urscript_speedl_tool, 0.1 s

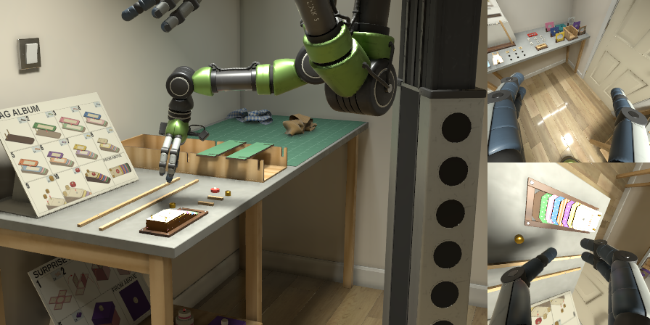R -194 436 1672, -16 84 -51, -1 -52 -86, 36, tips 0 -27 146, 12 26 147, -12 27 147. L -141 24 1008, -73 57 -38, -47 -1 88, 126, tips 0 75 145, 12 -74 147, -12 -74 147. Base. Camera 547, 0 24 97, 100 0 0

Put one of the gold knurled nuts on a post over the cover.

speedl(in_tool([0.033, -0.107, 0.022, 0.66, 0.54, -1.39]), a=5) # right
rq_move(201) # right
set_thumb([0.000, 0.000, 0.000]) # right
set_index([0.000, 0.000, 0.000]) # right
set_middle([0.000, 0.000, 0.000]) # right
speedl(in_tool([0.000, 0.000, 0.000, 0.00, 0.00, 0.00]), a=5) # left
rq_move(0) # left
set_thumb([0.000, 0.000, 0.000]) # left
set_index([0.000, 0.000, 0.000]) # left
set_middle([0.000, 0.000, 0.000]) # left
set_base([0.000, 0.000, 0.00])
